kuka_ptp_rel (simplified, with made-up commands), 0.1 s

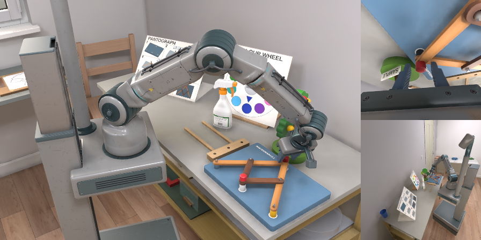R joints 40 51 16 86 16 60 52, 572 -176 72, 0 50 -87, -100 0 0, 40. Torso joints 447. Camera 1 -1087 852, 19 83 -52, 97 -25 -4

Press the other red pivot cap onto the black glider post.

PTP_REL {A1 0.23, A2 -0.38, A3 0.22, A4 -0.19, A5 0.28, A6 0.92, A7 0.03}
